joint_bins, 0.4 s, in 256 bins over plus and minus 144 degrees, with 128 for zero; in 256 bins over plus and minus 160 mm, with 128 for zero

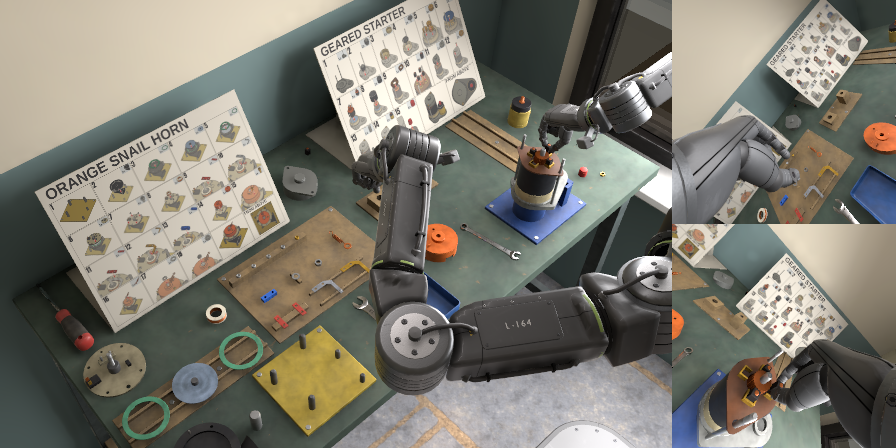R joints 100 52 -115 133 38 -74 95, 471 -161 182, 11 -4 -99, 99 -2 11, 0, tips 13 32 104, 14 50 105, 5 38 53, -9 36 47, -18 35 42. L joints 79 63 -69 113 69 -71 35, 533 239 272, 0 0 -100, -97 26 0, 8, tips 13 -25 105, 13 -54 105, 6 -37 62, -8 -33 56, -18 -33 50. Torso joints 767. Base. Camera -83 862 1164, 51 -43 -74, -66 -76 -1

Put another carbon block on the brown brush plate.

128 128 128 128 126 128 129 0 128 128 128 128 128 128 128 128 128 128 128 128 128 128 128 128 128 128 128 128 128 128 23 128 128 128 128 128 128 128 128 128 128 128 128 128 128 128 128 128 128 128
